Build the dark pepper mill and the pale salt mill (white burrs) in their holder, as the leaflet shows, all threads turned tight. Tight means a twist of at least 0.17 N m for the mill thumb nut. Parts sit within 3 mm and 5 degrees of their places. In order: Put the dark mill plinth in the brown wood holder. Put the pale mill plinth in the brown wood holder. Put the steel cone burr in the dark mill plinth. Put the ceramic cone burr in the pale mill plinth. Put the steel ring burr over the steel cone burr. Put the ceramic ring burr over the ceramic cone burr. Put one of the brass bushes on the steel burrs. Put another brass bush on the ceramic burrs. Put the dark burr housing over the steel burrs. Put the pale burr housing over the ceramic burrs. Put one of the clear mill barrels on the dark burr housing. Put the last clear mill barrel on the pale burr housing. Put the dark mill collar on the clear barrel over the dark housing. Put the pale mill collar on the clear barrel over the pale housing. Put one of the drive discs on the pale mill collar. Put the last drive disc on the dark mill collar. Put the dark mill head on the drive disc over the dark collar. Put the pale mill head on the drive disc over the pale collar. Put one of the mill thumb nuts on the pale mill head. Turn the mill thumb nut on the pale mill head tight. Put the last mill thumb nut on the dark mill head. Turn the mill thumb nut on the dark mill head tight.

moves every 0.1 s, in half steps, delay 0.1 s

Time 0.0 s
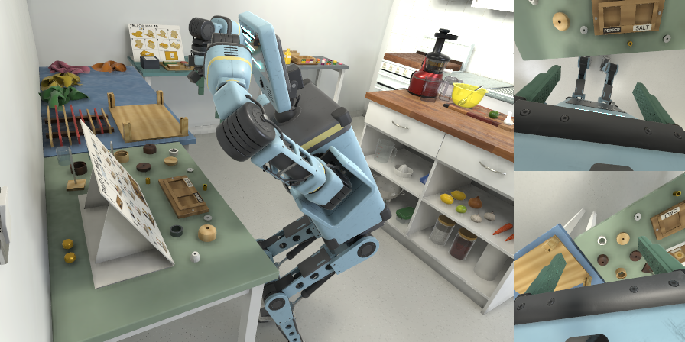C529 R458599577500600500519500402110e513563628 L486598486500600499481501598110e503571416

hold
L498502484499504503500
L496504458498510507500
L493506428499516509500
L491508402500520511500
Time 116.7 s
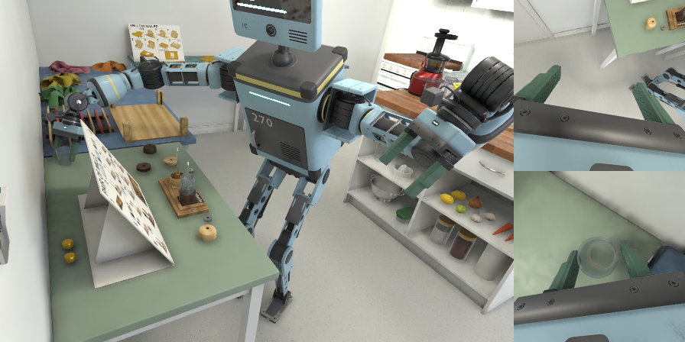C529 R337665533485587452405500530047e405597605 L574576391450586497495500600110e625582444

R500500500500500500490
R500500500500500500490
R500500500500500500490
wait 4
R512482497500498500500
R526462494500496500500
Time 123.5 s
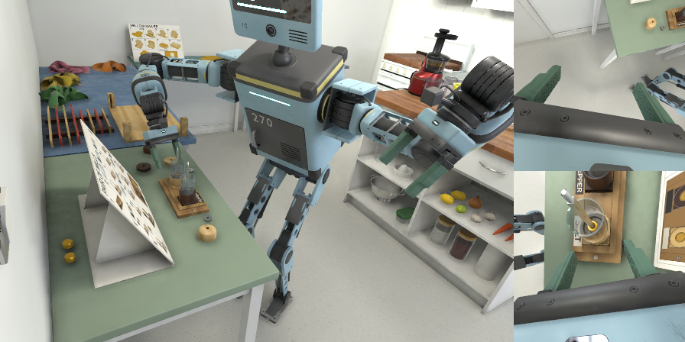C529 R437651517534587463427500432071e406591614 L574576391450586497495500600110e625582444

R407528563
R407532563
R424528552499500498500
R447520534
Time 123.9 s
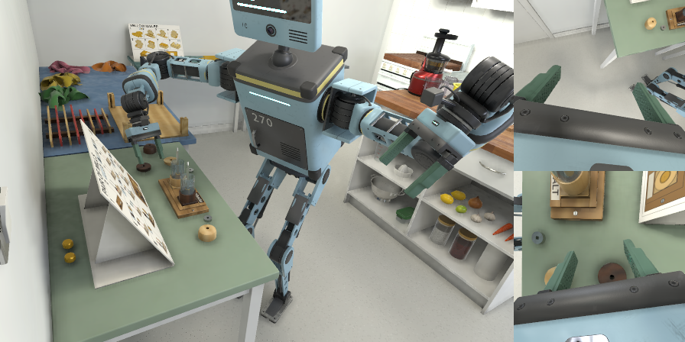C529 R417657530534587463427500432071e409592626 L574576391450586497495500600110e625582444

R472512517
R491504506
hold
hold
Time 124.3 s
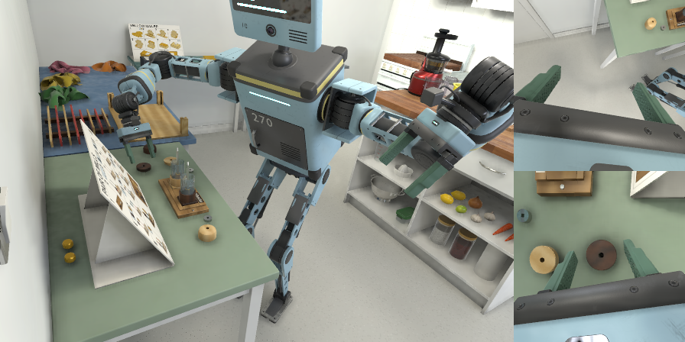C529 R412659534534586463427500432071e410592627 L574576391450586497495500600110e625582444

R502518499
R503536501
R501542502
R501536502
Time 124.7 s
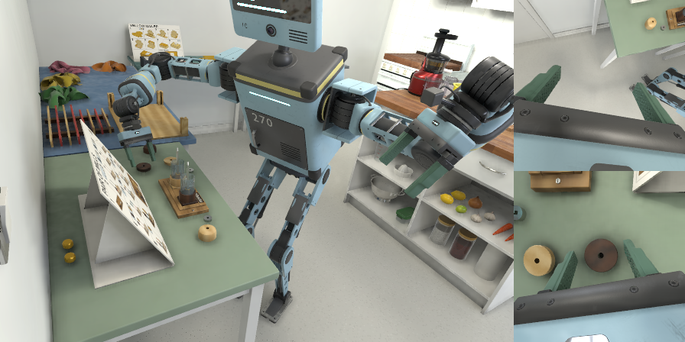C529 R412665534534586463427500432071e409593626 L574576391450586497495500600110e625582444

R503524501
R500512500
hold
R500502500
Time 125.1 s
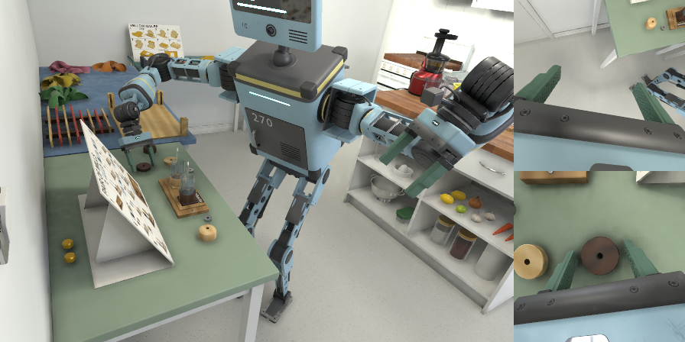C529 R412668534534586463427500432071e409594625 L574576391450586497495500600110e625582444

R500500500500500500460
R500500500500500500460
R500500500500500500460
R500500500500500500460
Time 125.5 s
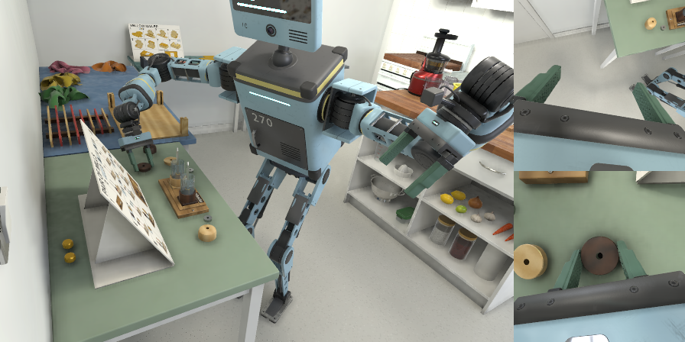C529 R412668534534586463427500432052e409594625 L574576391450586497495500600110e625582444

R500500500500500500490
R500500500500500500490
R500500500500500500490
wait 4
R507474495
R512446487
R524420473e497478497
R537406462e493474488
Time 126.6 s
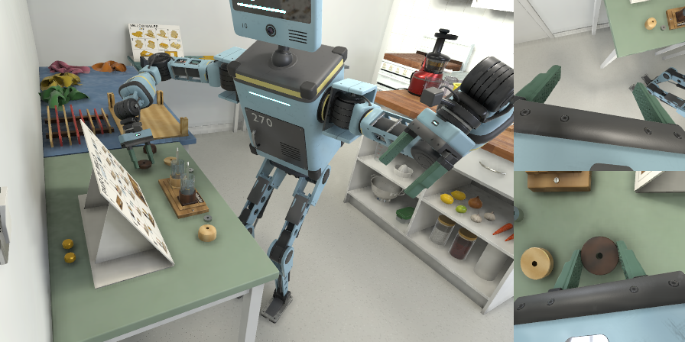C529 R414661532534586463427500432052e409592625 L574576391450586497495500600110e625582444

R544398453501500502500
R547400451
R547408451
R545420452
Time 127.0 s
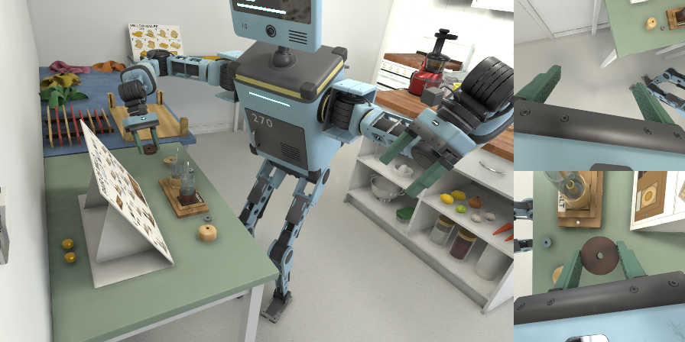C529 R424639522533587463427500432052e407587618 L574576391450586497495500600110e625582444

R544434453
R545446452
R547460451
R549470450
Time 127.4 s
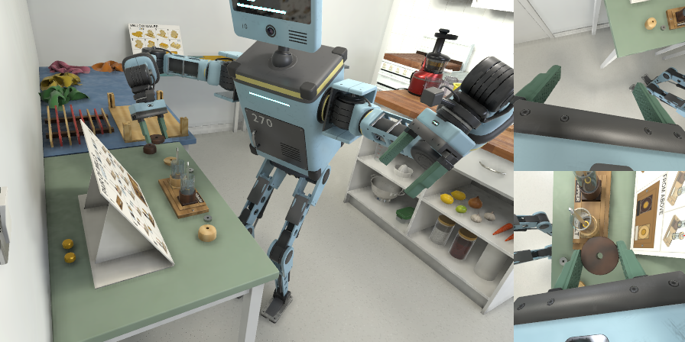C529 R434626512534587463427500432052e404584607 L574576391450586497495500600110e625582444

R552482447e495480438
R554490442498502501500
R556502441
R559510442
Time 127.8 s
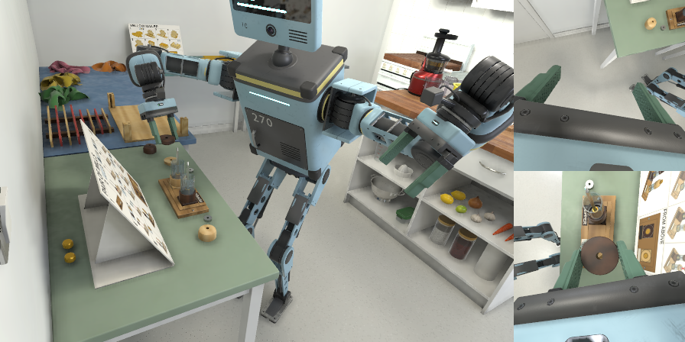C529 R445622501534587463426500432052e404580592 L574576391450586497495500600110e625582444

R550512448
R538510459
R522506479
hold
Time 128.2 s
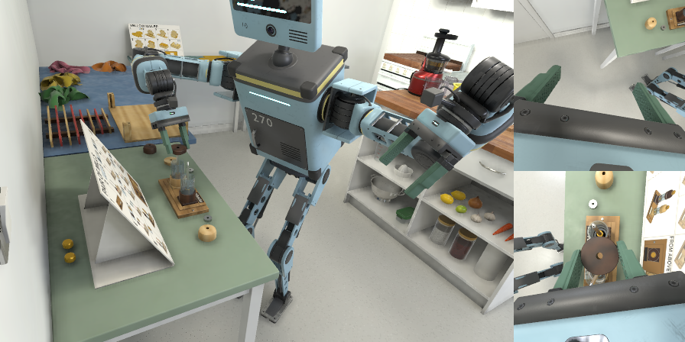C529 R455625491534587463426500432052e405581581 L574577391450586497495500600110e625582444

hold
hold
R514500486e505488481
R528502472e509486462
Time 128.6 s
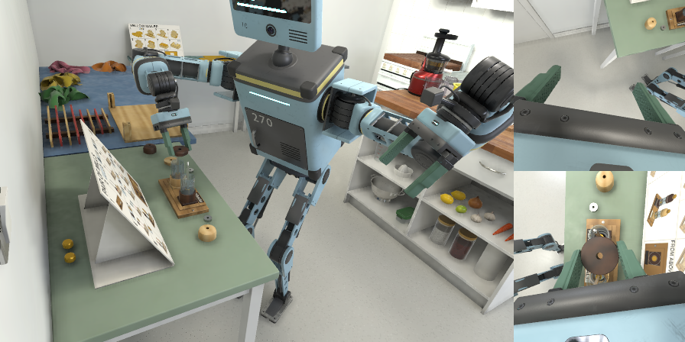C529 R456625490534586463426500433052e405580580 L574576391450586497495500600110e625582444

R532500468e510496455
R530502473e509502462
R519500482
R510510492
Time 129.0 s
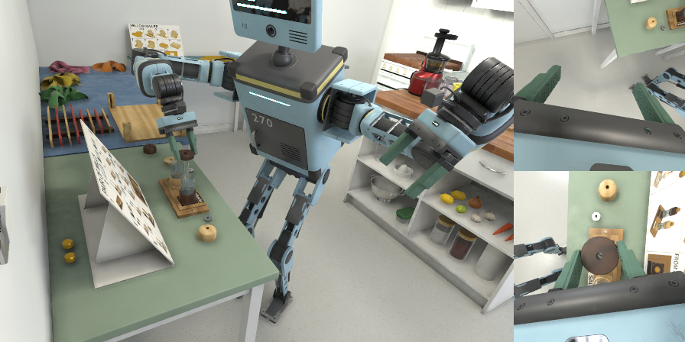C529 R462625484534586463426500432052e407579572 L574576391450586497495500600110e625582444

R503518497
R502524499
R500530500
R500534500
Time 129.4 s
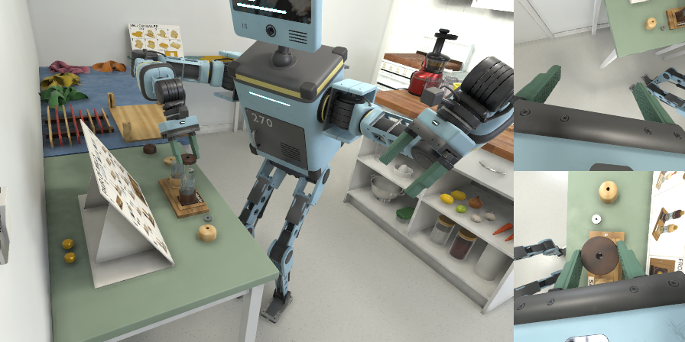C529 R463629483534586463426500432052e407581571 L574576391450586497495500600110e625582444

R499538503
R498540501
R498532501
R498524501
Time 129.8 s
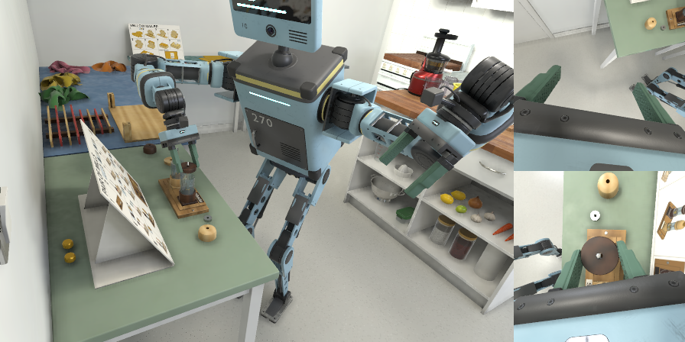C529 R463637483534586463426500432052e407586571 L574576391450586497495500600110e625582444

R498516501
R498512501
R498510501
R500510500
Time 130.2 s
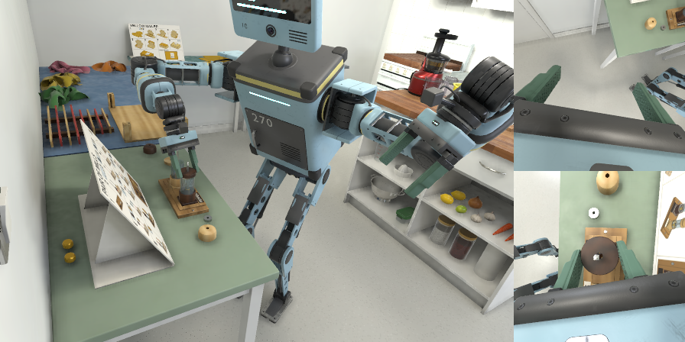C529 R463640483534586463426500432052e407587571 L574576391450586497495500600110e625582444

hold
R500502500
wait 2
R500500500
hold
R502504499
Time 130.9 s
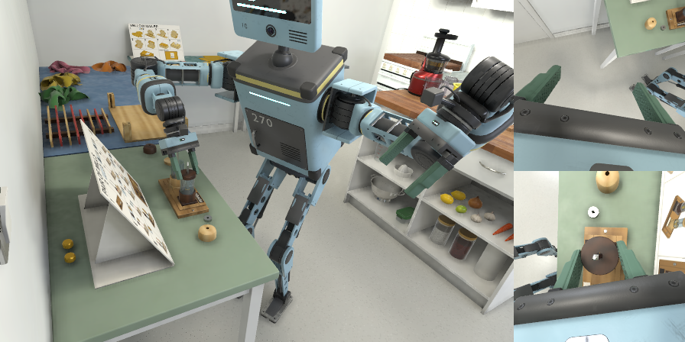C529 R463642483534586463426500432052e407587571 L574576391450586497495500600110e625582444

R502504499500500500515
R500504500
hold
R500500500
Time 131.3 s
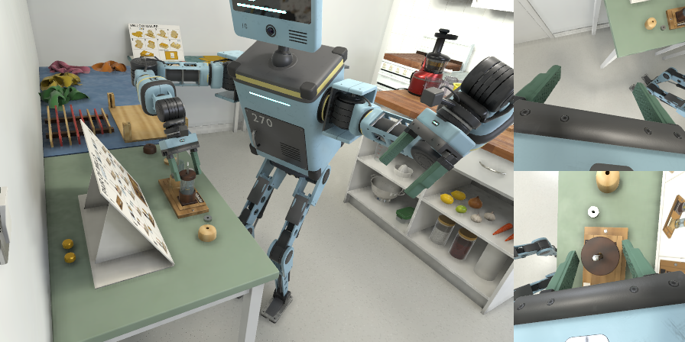C529 R463642483534586463426500433067e407588571 L574576391450586497495500600110e625582444

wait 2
R490482513e497484514
R480464525500498500505
R472456539500496500500
R470464549502492499500
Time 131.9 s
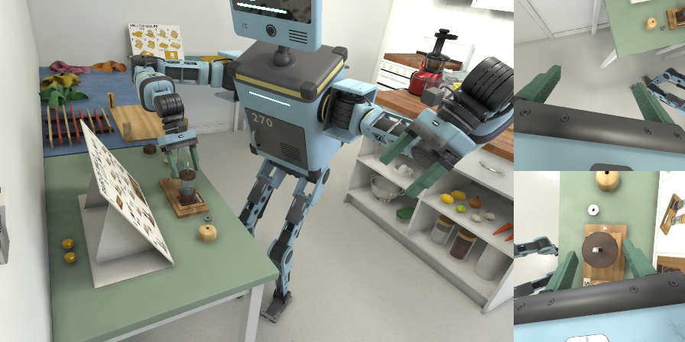C529 R460637487534586463427500432072e405584577 L574576391450586497495500600110e625582444

R469474553502486499500
R472486554500482500500
R475500562500480500500
R473512567502480499500
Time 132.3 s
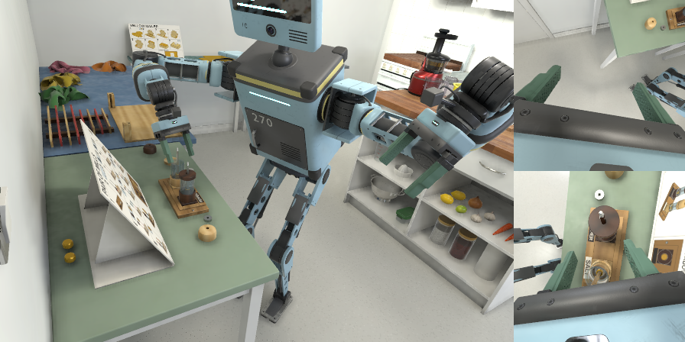C529 R454633498538587467434499424072e404585590 L574577391450586498495500600110e625582444

R471526574501480497500
R472536580499480498500
R470548592500480500500e510514584
R466554599502480499500e515510591
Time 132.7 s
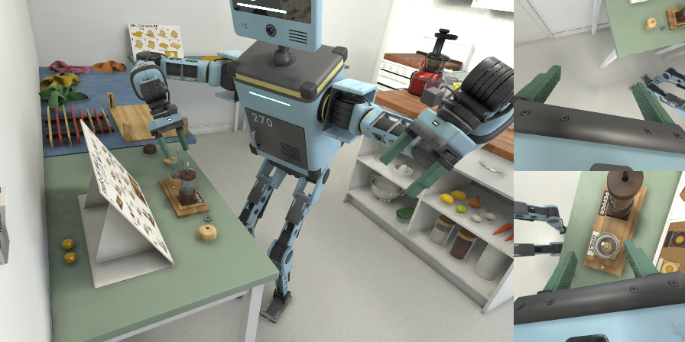C529 R447639515542586473446499416072e404588607 L574576391450586498495500600110e625582444

R467556601502480499500
R465556602500480500500
R466552599500480500500
R470550592502482499500
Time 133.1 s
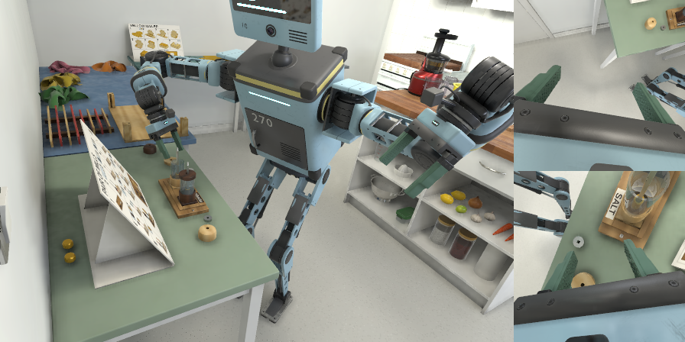C529 R439651537546587479459499409072e410591626 L574576391450586497495500600110e625582444

R475540572502484499500
R483528550500486500500
R491514527500490500500
hold
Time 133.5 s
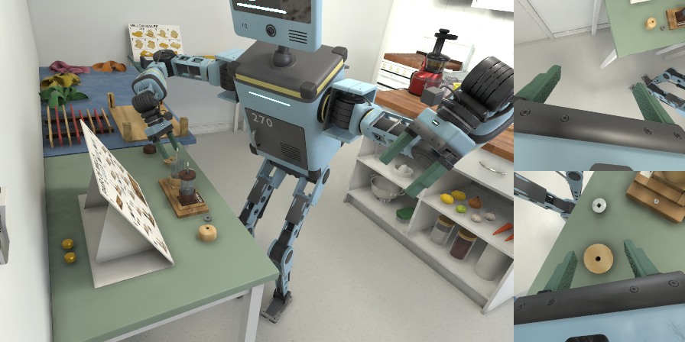C529 R435659551548587484470500405072e413591634 L574576391450586497495500600110e625582444

hold
R499500498
hold
hold
R500518500
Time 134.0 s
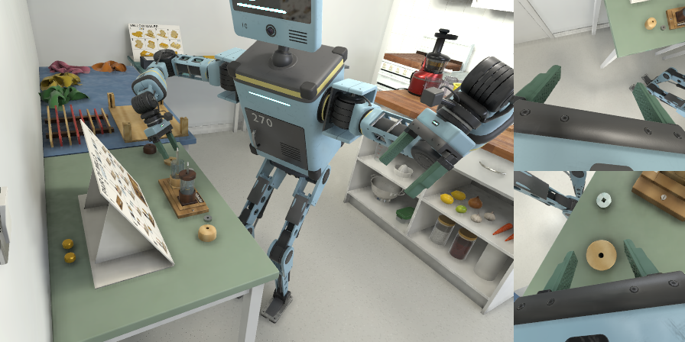C529 R434659551548587485470500404072e413591633 L574576391450586497495500600110e625582444

R501536502
R501542504
R501536502
R500524500
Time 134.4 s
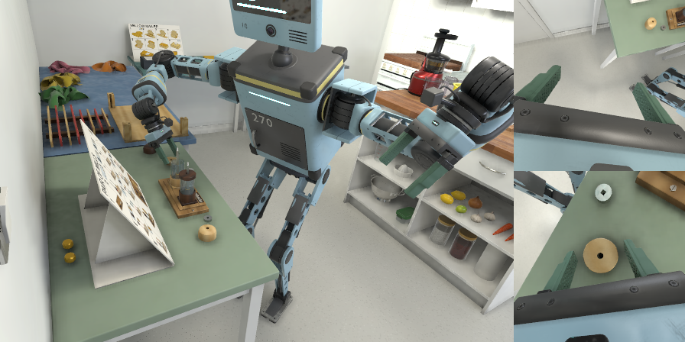C529 R435667551548587485470500404072e412593632 L574576391450586497495500600110e625582444

R500512500
hold
hold
R500500500500500500460
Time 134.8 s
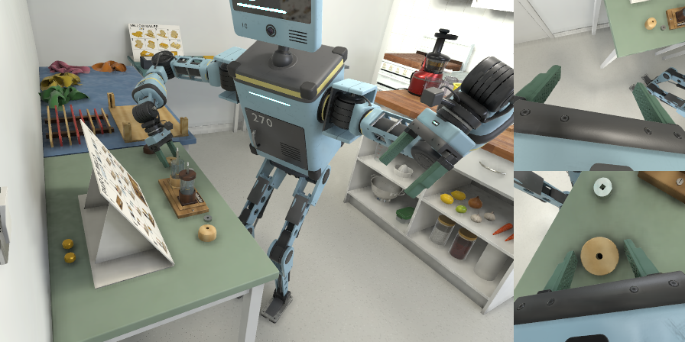C529 R435668551548587485470500405072e412593631 L574576391450586497495500600110e625582444

R500500500500500500460
R500500500500500500460
R500500500500500500460
R500500500500500500490
R500500500500500500490
R500500500500500500490
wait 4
R502478493
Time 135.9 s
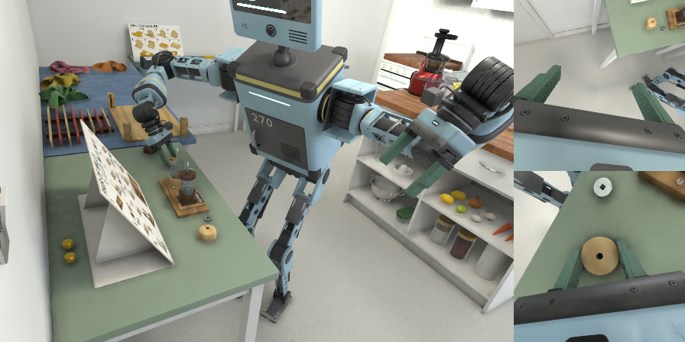C529 R435668551548587485470500405053e412593631 L574576391450586497495500600110e625582444

R504454483
R509436464
R516426448
R521420434e477484447
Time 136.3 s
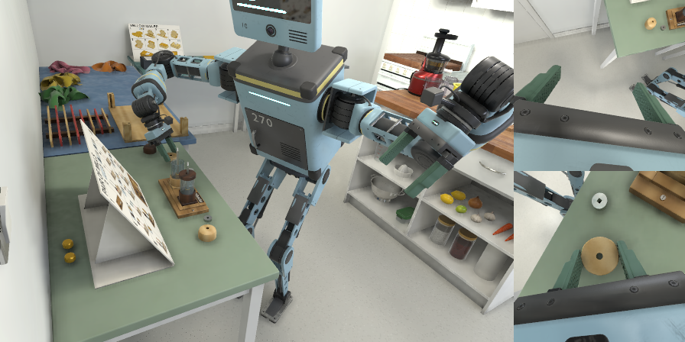C529 R436658546548587485470500405053e410592628 L574576391450586497495500600110e625582444

R524416426500500500500
R525416421
R525420421
R524424424
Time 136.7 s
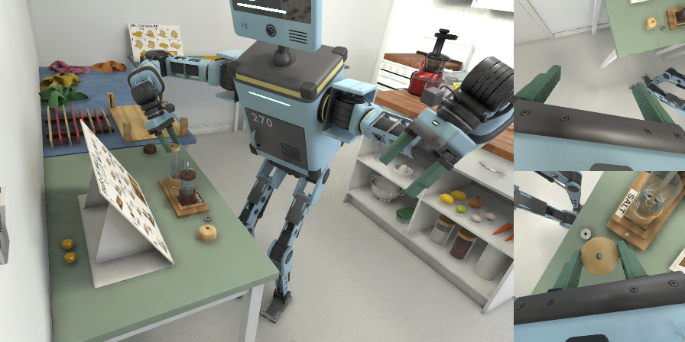C529 R442640530548587485470500404053e405588613 L574576391450586497495500600110e625582444

R522430431
R517444446
R512460461
R508480482
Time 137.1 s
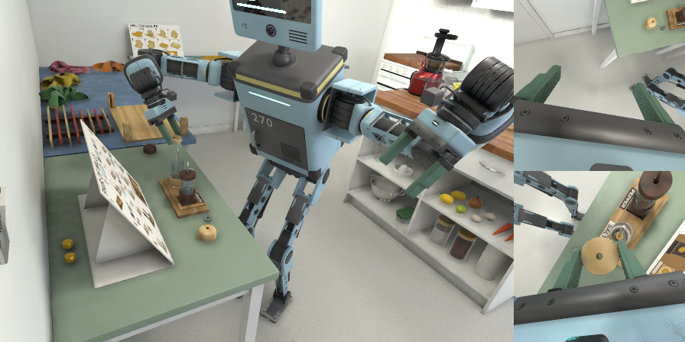C529 R446626517548586485471500404053e404584600 L574577391450586497495500600110e625582444

R502494495
hold
hold
R506502483501500502500e500490478
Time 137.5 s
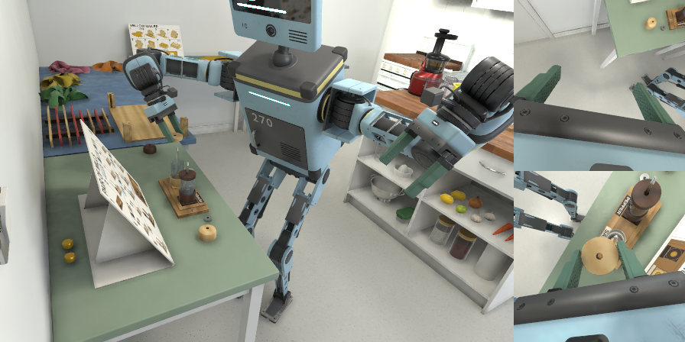C529 R447625516548586485470500404053e404584599 L574576391450586497495500600110e625582444

R514502464
R518500458
R515502466500502500500
R511504478498502501500
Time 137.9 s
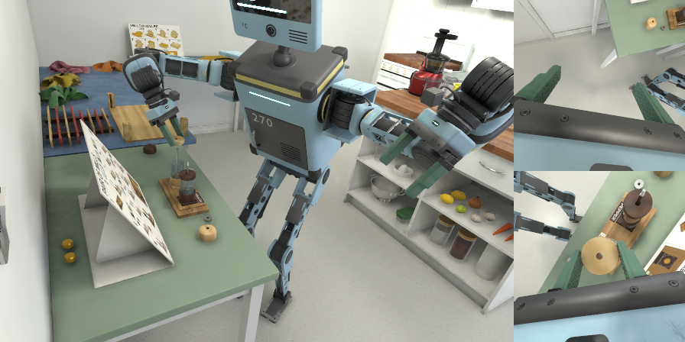C529 R450625508548587486470500405053e404582590 L574577391450586497495500600110e625582444

R504510490
R503518497
R499524498
R500530500
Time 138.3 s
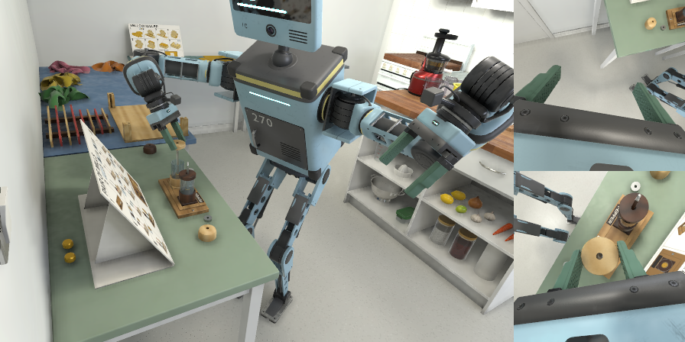C529 R451628507547587485470500405053e404584589 L574576391450586497495500600110e625582444

R500534500
R502538499
R502538499
R502534499
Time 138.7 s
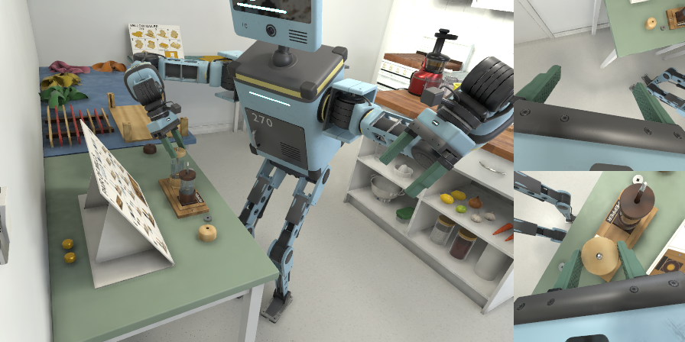C529 R451636506547587485470500405053e404587589 L574576391450586497495500600110e625582444

R502524499
R502516499
R500512500e500498500
R500510500
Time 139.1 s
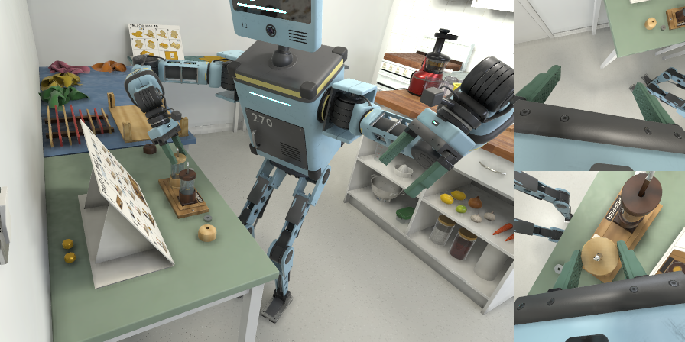C529 R451640506547587485470500405053e404588589 L574576391450586497495500600110e625582444

R500508500
R500506500
hold
hold
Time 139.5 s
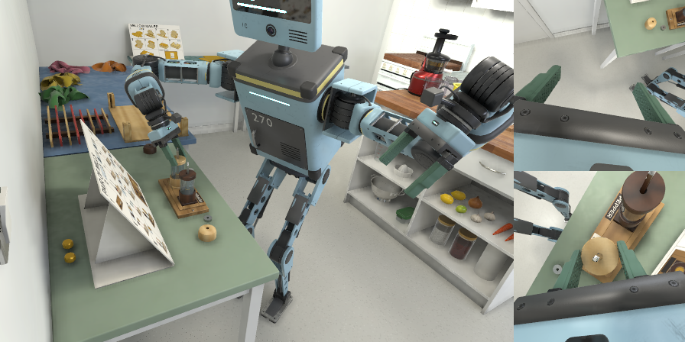C529 R451642506547587485470500405053e404589589 L574576391450586497495500600110e625582444

R500500500
R498502501
R498504501
R500504500500500500514
hold
R500502500
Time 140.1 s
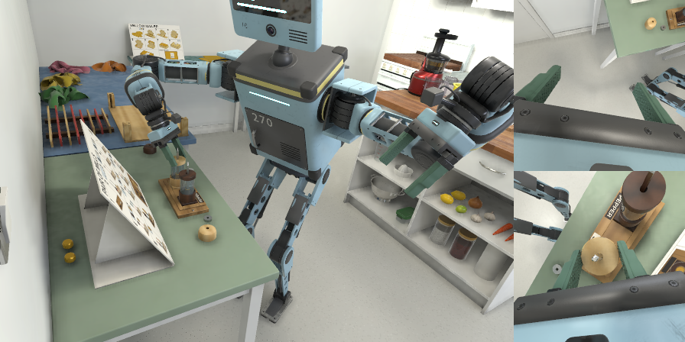C529 R451642506547587485470500405066e404589589 L574576391450586497495500600110e625582444

hold
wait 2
R481488506
R459474512
R448456516500496500500
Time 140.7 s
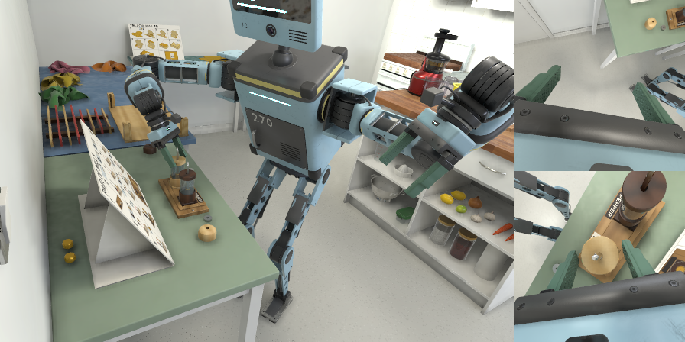C529 R448641507547587485470500405067e403588591 L574577391450586498495500600110e625582444

R454446518502492499477
R468452517502488499500
R488468518500486500500
R505494530500486500500
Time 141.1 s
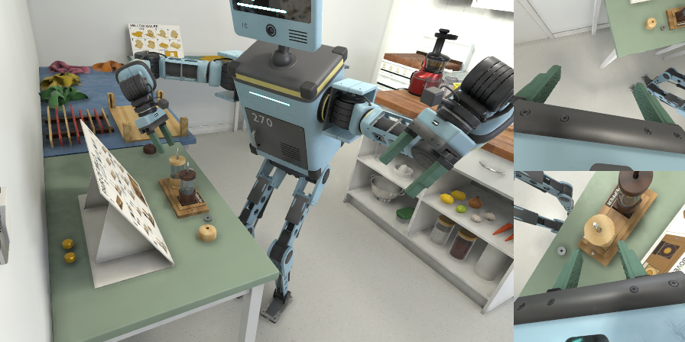C529 R440631511548587488476500403044e403585594 L574576391450586497495500600110e625582444

R520518546500486500500
R533542562499484498500e502510542
R541562572499484498500
R544574573500486500500
